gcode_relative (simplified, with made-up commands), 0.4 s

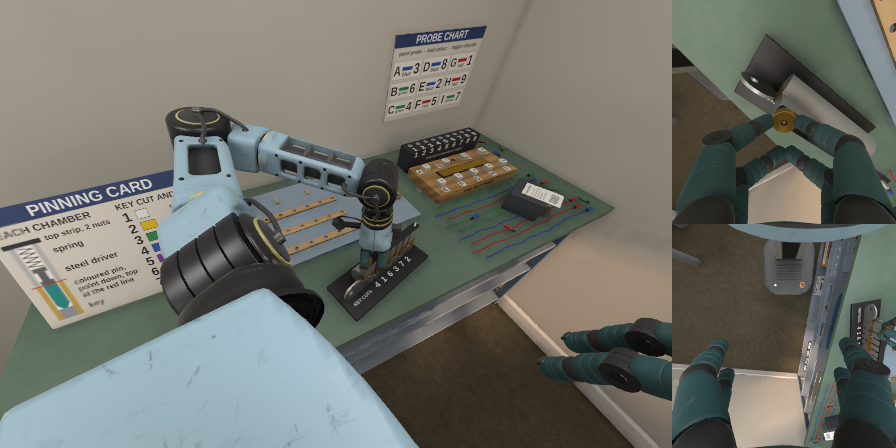R 282 -43 406, 0 0 -100, 0 100 0, 112, tips 19 -66 131, 19 66 131, -19 66 131, -19 -66 131. L 340 305 140, 6 -6 -100, 70 72 0, 18, tips 18 17 130, 19 -17 131, -19 -5 126, -19 8 127. Base. Head 59 47. Camera 94 70 618, 35 58 -73, 86 -51 0

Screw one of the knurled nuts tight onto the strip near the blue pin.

T2 G91 G1 X-15.9 Y-1.6 Z0.9 A-0.3 B-0.2 C-50.7 S3.6
